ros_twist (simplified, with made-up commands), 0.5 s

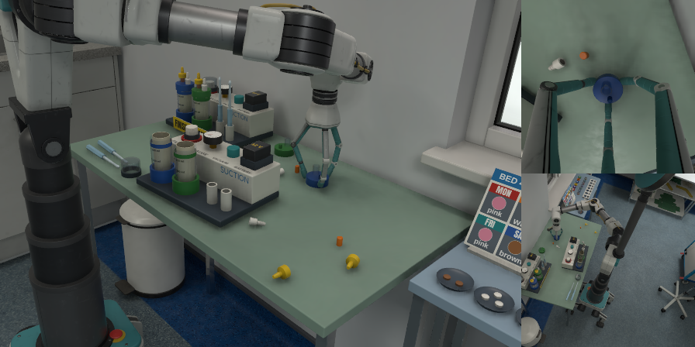R 592 -245 817, 0 0 -100, 50 -87 0, 51, tips 0 -32 198, 27 16 199, -28 17 199. Base. Camera -241 -1096 1394, 55 72 -44, 80 -59 3

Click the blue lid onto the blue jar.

twist: {linear: {x: -0.001, y: 0.001, z: 0.073}, angular: {x: 0.00, y: 0.00, z: 0.00}}
gripper: {position: 0.035}
thumb: {thumb_x: 0.000, thumb_y: 0.009, thumb_z: -0.005}
index: {index_x: -0.012, index_y: -0.005, index_z: -0.007}
middle: {middle_x: 0.010, middle_y: -0.007, middle_z: -0.009}
cmd_vel: {linear: {x: 0.000, y: 0.000}, angular: {z: 0.000}}
